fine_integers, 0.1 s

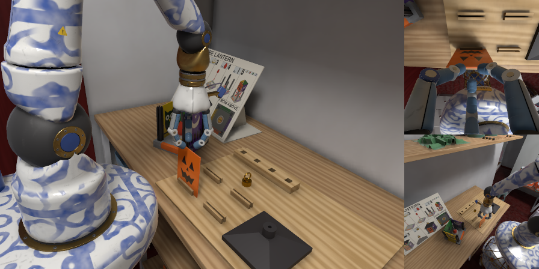R 357 88 155, -2 0 -100, -44 -90 1, 24, tips 0 -20 147, 17 10 146, -17 10 146. Base. Camera 36 -435 496, 50 73 -46, 84 -54 5
35690,8828,15457,30537,-7136,-294,2373,0,-2016,14651,1713,991,14649,-1685,1012,14645,0,0,0

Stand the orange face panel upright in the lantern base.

36005,8842,13446,30422,-7129,-465,2297,0,-1869,14650,1674,926,14587,-1675,975,14639,26,5,1
